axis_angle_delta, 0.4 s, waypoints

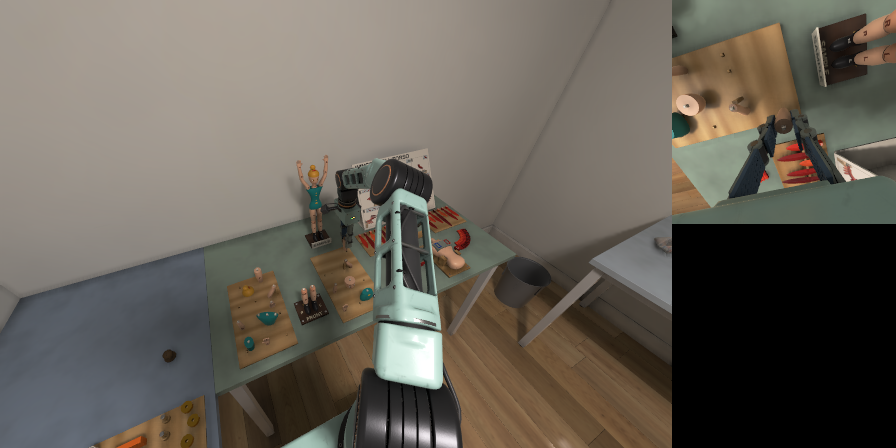R 635 -236 76, 1 -2 -100, 100 0 1, 26. Base. Camera -2 99 767, 70 -32 -64, -41 -91 0

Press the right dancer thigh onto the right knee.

position: -7.8 10.3 6.6; rotation: 0.02 1.00 -0.02 0.1; gripper: 0.0
